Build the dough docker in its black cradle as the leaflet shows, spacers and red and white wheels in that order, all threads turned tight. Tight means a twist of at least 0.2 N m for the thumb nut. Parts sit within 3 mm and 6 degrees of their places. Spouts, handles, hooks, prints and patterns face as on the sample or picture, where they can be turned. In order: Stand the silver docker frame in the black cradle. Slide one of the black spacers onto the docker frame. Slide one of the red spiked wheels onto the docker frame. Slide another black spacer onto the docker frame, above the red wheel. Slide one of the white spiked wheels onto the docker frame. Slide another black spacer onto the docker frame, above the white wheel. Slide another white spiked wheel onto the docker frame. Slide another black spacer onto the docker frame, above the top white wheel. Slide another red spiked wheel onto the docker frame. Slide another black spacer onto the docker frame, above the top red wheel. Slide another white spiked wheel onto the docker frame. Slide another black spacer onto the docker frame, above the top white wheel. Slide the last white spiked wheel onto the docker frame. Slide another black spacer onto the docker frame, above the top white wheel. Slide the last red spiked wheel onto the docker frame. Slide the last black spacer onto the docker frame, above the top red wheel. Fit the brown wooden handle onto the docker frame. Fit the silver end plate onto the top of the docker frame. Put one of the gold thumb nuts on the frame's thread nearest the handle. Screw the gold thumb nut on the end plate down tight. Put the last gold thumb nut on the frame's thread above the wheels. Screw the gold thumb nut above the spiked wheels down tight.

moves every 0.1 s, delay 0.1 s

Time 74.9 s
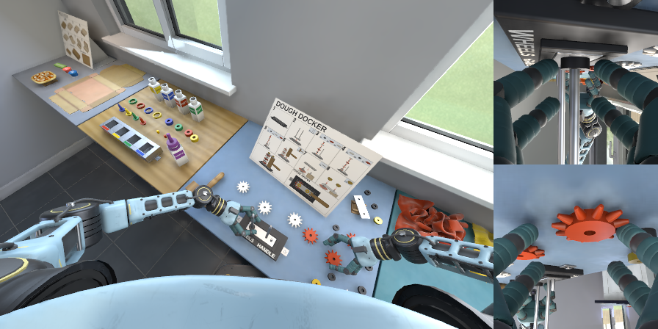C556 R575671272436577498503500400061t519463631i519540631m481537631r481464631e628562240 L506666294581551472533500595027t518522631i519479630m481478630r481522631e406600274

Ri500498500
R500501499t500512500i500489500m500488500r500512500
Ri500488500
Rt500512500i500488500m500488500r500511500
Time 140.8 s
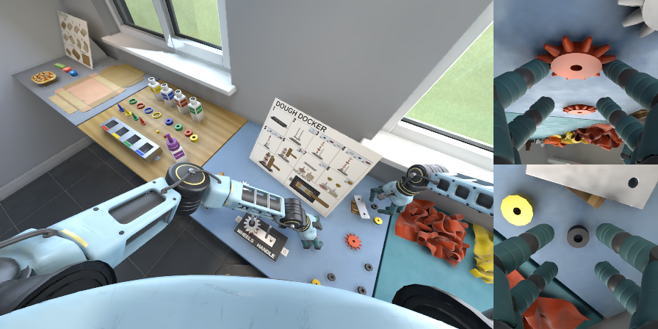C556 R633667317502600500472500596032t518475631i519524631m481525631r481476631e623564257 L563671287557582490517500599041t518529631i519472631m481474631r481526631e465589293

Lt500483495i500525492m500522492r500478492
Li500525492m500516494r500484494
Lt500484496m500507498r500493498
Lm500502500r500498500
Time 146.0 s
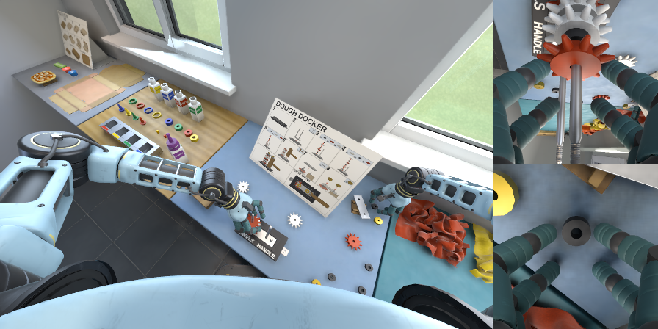C556 R638674319501600500472500596025t518479631i519521631m481519631r481480631e620570262 L508650293554582481533500594039t518528631i519472631m481478630r481522630e410571297

Rt500501500i500499500m500500501r500501500 Lt500497500i500506499m500499500r500501500
Rt500503499i500496499m500496499r500504499 Lt500499500i500503499m500496500r500504501
Ri500496499m500495499r500504499 Lt500503500i500498500m500492501r500508501
Rm500496499 Lt500505500i500494500m500489501r500511501
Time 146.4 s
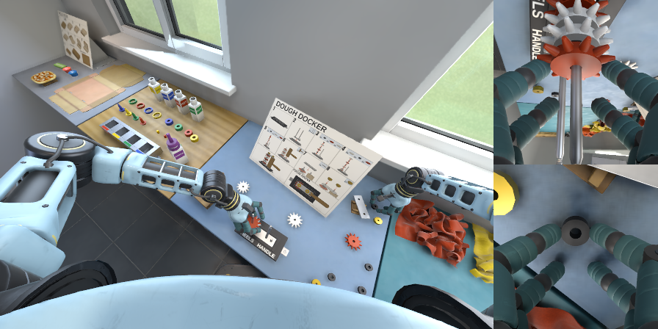C556 R638674319501600500472500596020t518482631i519518631m481517631r481483631e620570263 L508651293554582481533500594039t518528631i519472631m481476630r481524630e410571298

Lt500506500i500494500
Lt500505500i500494500
Li500496500
Lt500501500i500499500
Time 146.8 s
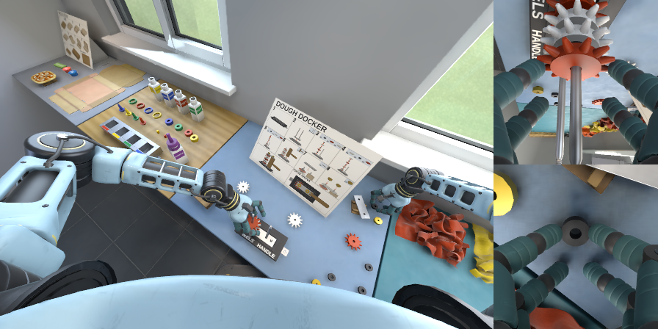C556 R638674319501600500472500596019t518482630i519518630m481514630r481486630e620570262 L508651293554582481533500594051t518534631i519467631m481467631r481533631e410571298

Lt500499500
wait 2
R499497498 L498495499
R498493498 L495490500
R494485495500497500500 L488482503
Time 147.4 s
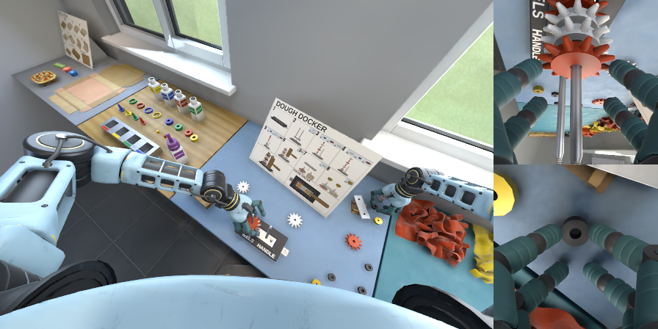C556 R638674319502600500472500596019t518482630i519517631m481514630r481486630e620570262 L507650293554582481533500594051t518534631i519466631m481467631r481533631e409570297

R487477491500494500500 L481477506t500503500i500497500m500496500r500504500
R474470483500487500500 L473478513500498500500
R461465475500481500500 L470484521500495500500t500503500
R447464468500474500500 L475498533500489500500
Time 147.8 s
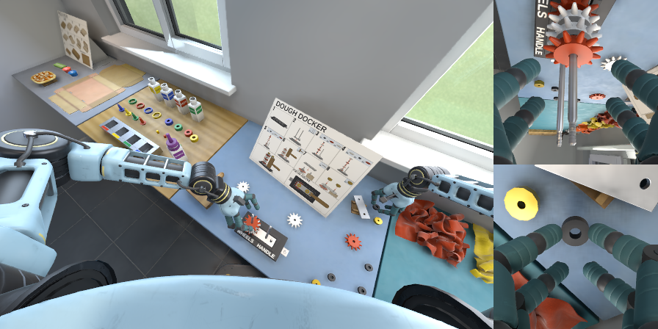C556 R631665314502600501460500591019t518482630i519517631m481514630r481486630e625563253 L499643297555582483530500595056t518536631i519464631m481463631r481536631e401565293

R436464464500470500500 L482512544500484500500
R428466466500467501500 L489526553500479500500
R424467470499465501500 L494535560500476500500e514516506
R420469476499464501500 L496540563501473500500e520518509
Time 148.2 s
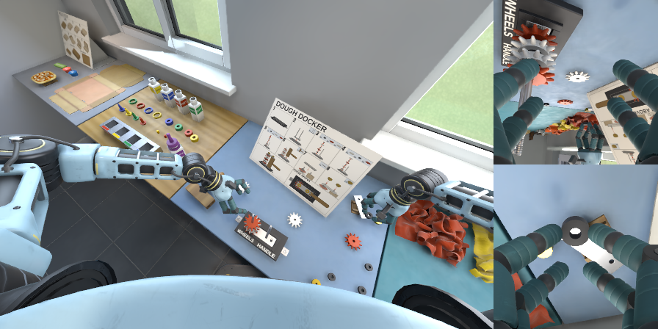C556 R608653303502600502428500570019t518482630i519517631m481514630r481486630e628557240 L495650315557582495508501600057t518537631i519463631m481463631r481537631e401568293

R417471482499464501500 L497541563501473500500e524519510
R414473489499464501500 L498535554501477500500
R412475494499465501500 L498526541501482500500
R410476498499465501500e485509560 L499515524501489500500
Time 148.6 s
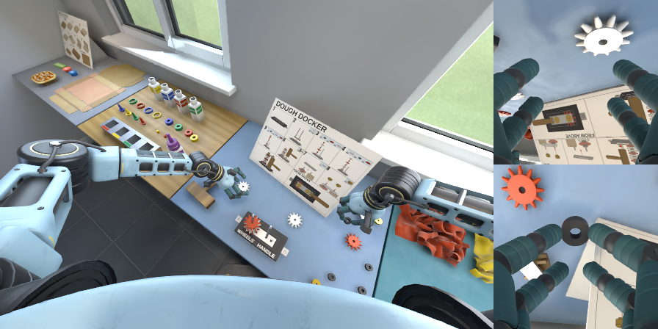C556 R578643298501600502406500534019t518482630i519517631m481514630r481486630e627558246 L494662335557582510481501598057t518537631i519463631m481463631r481537631e409574295

R409477501500465501500e475508572 L499508511501494500500
R409478502500464501500e465506578
R409478502500464500500
R410478502500465500500
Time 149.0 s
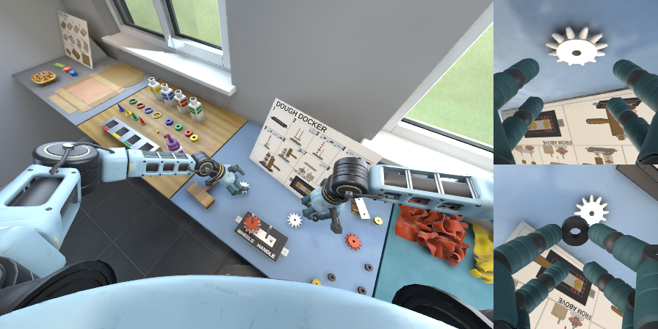C556 R547635298500600502400501491019t518482630i519517631m481514630r481486630e616561272 L493665338556582514476501597057t518537631i519463631m481463631r481537631e410576296

R409478501500465501500
R409479501499465501500e425500561
R411481500499466501500e423498550
R424484499500471501500e431496536
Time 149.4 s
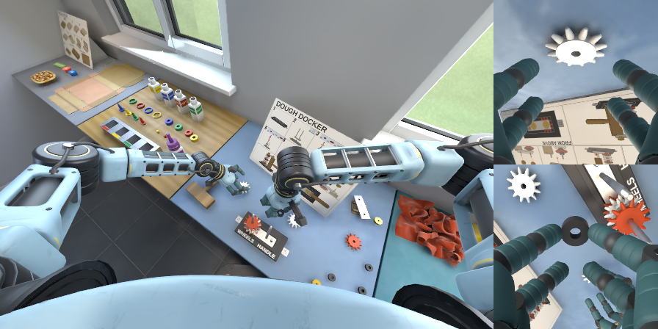C556 R516628299500600501412501452019t518482630i519517631m481514630r481486630e592562294 L494665338556582514476500597057t518537631i519463631m481463631r481537631e410575295

R441487498500477501500
R465492498500486501500
R484496499
hold
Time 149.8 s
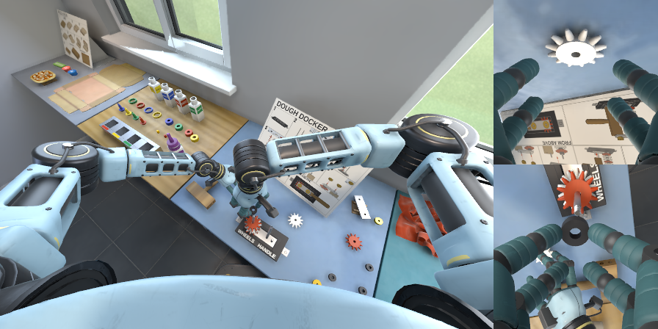C556 R501625298500600501424501435019t518482630i519517631m481514630r481486630e577560300 L494664338556582514476500597057t518537631i519463631m481463631r481537631e411575296

hold
R501500499500500501500
hold
hold
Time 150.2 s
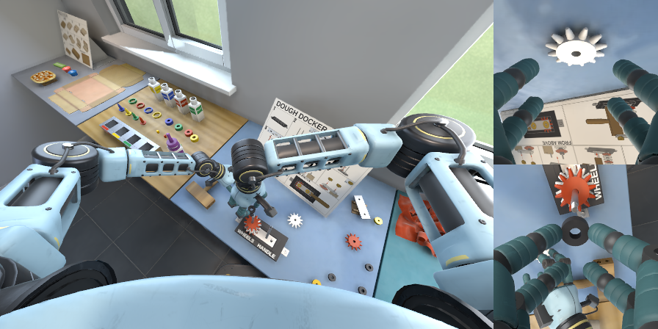C556 R501625299499600501424500434019t518482630i519517631m481514630r481486630e577561300 L494664338556582514476500597057t518537631i519463631m481463631r481537631e411575296

L501499498
L502499498
L502499499
hold
R500499499
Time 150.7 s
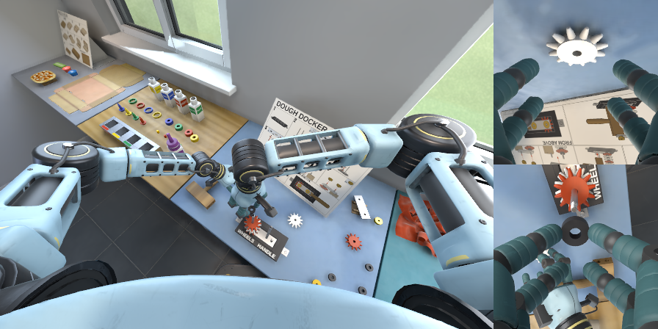C556 R501625299499600501424500434019t518482630i519517631m481514630r481486630e577561300 L494664338556582514476500597057t518537631i519463631m481463631r481537631e411575296

hold
hold
R503507496
R506514493
R506515493
